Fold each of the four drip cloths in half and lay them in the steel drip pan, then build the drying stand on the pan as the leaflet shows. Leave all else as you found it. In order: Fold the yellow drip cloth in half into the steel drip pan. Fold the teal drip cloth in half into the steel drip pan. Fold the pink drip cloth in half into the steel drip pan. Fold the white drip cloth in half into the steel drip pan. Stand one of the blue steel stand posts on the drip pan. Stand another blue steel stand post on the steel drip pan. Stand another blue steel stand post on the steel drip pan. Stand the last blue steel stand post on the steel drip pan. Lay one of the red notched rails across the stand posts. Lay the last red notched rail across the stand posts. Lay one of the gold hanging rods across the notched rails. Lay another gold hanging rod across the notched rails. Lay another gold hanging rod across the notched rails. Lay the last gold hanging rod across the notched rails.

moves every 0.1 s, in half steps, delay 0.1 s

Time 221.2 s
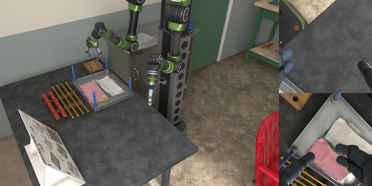C537 R416725653500600500599500486035t500473645i512525647m488526646e481722696 L519732546499600500482500402112t500566646i512436646m488436647e561724624

R443490404498472501500t500501500i500499500m500499500 L495482497
R441492405500470500500t500503499i500497499m500498499 L495482497
R439494403499470502500t500500501i500500501m500500501 L495482497
R437494404499470502500t500502500i500498500m500498500 L496482499499500498500
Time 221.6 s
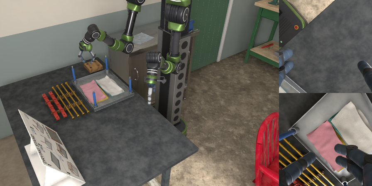C537 R406723636501600500600499503032t500475645i512523646m488524646e471717686 L518729545499600500482500402112t500566646i512436646m488436647e559724622

R436494406499470502500t500506499i500495499m500495500 L496482499
R434494409498470501500t500500501i500501500m500500501 L496482499
R433496413498472501500i500502500m500501500 L495482497
R432496416498474501500t500497501 L495482497
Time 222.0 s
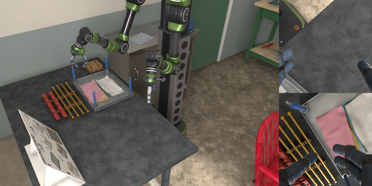C537 R396723620500600501598500520027t500477645i512521646m488522647e462711676 L517727545500600500482500402112t500566646i512436646m488436647e558724619

R431496418498476501500m500501500 L495482497
R431496420498478501500 L496482499
R432496424499480502500i500499500 L496482499
R433496428499480502500m500499500 L496482499
